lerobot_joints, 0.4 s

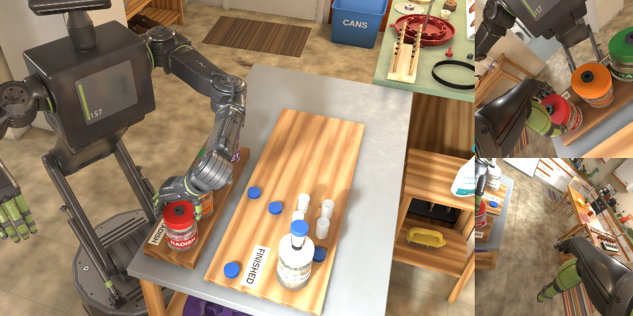R joints 53 82 -11 128 87 -98 39, 359 -353 280, 0 0 -100, 100 0 0, 96, tips 15 -12 123, 21 106 124, 4 106 125, -13 107 122, -28 104 102. L joints 89 2 -84 52 122 -104 -103, 458 -32 134, 0 -1 -100, 93 37 -1, 71, tips 15 -4 124, 21 -89 125, 4 -92 125, -12 -90 121, -27 -87 109. Torso joints 376. Base. Camera 1111 -414 991, -56 48 -68, 65 76 0
{"right_j1.pos": 52.9, "right_j2.pos": 82.4, "right_j3.pos": -11.3, "right_j4.pos": 127.7, "right_j5.pos": 87.1, "right_j6.pos": -98.2, "right_j7.pos": 39.3, "right_grip.pos": 100, "right_thumb_x.pos": 14.9, "right_thumb_y.pos": -12.0, "right_thumb_z.pos": 123.1, "right_index_x.pos": 21.1, "right_index_y.pos": 105.6, "right_index_z.pos": 124.2, "right_middle_x.pos": 3.9, "right_middle_y.pos": 106.3, "right_middle_z.pos": 125.3, "right_ring_x.pos": -12.5, "right_ring_y.pos": 106.7, "right_ring_z.pos": 121.6, "right_little_x.pos": -28.2, "right_little_y.pos": 104.4, "right_little_z.pos": 102.2, "left_j1.pos": 89.0, "left_j2.pos": 1.6, "left_j3.pos": -84.2, "left_j4.pos": 51.9, "left_j5.pos": 122.2, "left_j6.pos": -103.8, "left_j7.pos": -102.6, "left_grip.pos": 74, "left_thumb_x.pos": 15.2, "left_thumb_y.pos": -4.0, "left_thumb_z.pos": 124.4, "left_index_x.pos": 21.1, "left_index_y.pos": -88.6, "left_index_z.pos": 125.2, "left_middle_x.pos": 3.5, "left_middle_y.pos": -92.1, "left_middle_z.pos": 125.1, "left_ring_x.pos": -12.0, "left_ring_y.pos": -89.6, "left_ring_z.pos": 121.2, "left_little_x.pos": -27.4, "left_little_y.pos": -87.3, "left_little_z.pos": 108.9, "t1.pos": 375.9, "forward.pos": 0.0, "left.pos": 0.0, "turn_left.pos": 0.0}

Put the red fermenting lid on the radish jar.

{"right_j1.pos": 52.9, "right_j2.pos": 82.4, "right_j3.pos": -11.3, "right_j4.pos": 127.7, "right_j5.pos": 87.1, "right_j6.pos": -98.2, "right_j7.pos": 39.3, "right_grip.pos": 100, "right_thumb_x.pos": 14.9, "right_thumb_y.pos": -12.0, "right_thumb_z.pos": 123.1, "right_index_x.pos": 21.1, "right_index_y.pos": 105.6, "right_index_z.pos": 124.3, "right_middle_x.pos": 3.9, "right_middle_y.pos": 106.3, "right_middle_z.pos": 125.3, "right_ring_x.pos": -12.6, "right_ring_y.pos": 106.7, "right_ring_z.pos": 121.6, "right_little_x.pos": -28.2, "right_little_y.pos": 104.3, "right_little_z.pos": 102.2, "left_j1.pos": 89.2, "left_j2.pos": 0.6, "left_j3.pos": -84.3, "left_j4.pos": 50.5, "left_j5.pos": 121.8, "left_j6.pos": -105.0, "left_j7.pos": -104.6, "left_grip.pos": 73, "left_thumb_x.pos": 15.2, "left_thumb_y.pos": -3.1, "left_thumb_z.pos": 124.4, "left_index_x.pos": 21.1, "left_index_y.pos": -89.9, "left_index_z.pos": 125.3, "left_middle_x.pos": 3.7, "left_middle_y.pos": -93.2, "left_middle_z.pos": 125.1, "left_ring_x.pos": -12.0, "left_ring_y.pos": -90.6, "left_ring_z.pos": 121.3, "left_little_x.pos": -27.3, "left_little_y.pos": -87.3, "left_little_z.pos": 108.9, "t1.pos": 375.8, "forward.pos": -0.1, "left.pos": -0.1, "turn_left.pos": 0.0}
